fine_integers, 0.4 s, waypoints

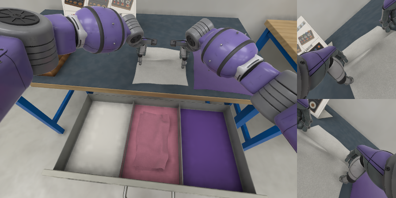R 712 -104 854, 2 -3 -100, 100 1 2, 53, tips 15 13 124, 21 81 125, 4 81 125, -12 81 122. L 716 97 854, 3 3 -100, -100 6 -2, 54, tips 15 -12 124, 21 -82 125, 4 -82 125, -13 -83 122. Base. Head 6 54. Camera 167 7 1278, 58 6 -81, 10 -99 0
71224,-10442,85408,21846,22044,-94,5302,1529,1292,12438,2103,8094,12541,377,8094,12525,-1217,8135,12157,71615,9657,85401,-21288,22543,99,5441,1466,-1236,12424,2102,-8152,12520,358,-8202,12533,-1272,-8257,12184,0,0,0,1009,9493

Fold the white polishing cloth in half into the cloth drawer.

71625,-10509,85088,21842,22039,-88,5427,1539,1214,12439,2099,8148,12541,381,8144,12525,-1213,8188,12157,71911,9643,84874,-21277,22539,99,5646,1477,-1116,12422,2098,-8246,12519,361,-8304,12534,-1269,-8374,12181,8,-2,2,1003,9492
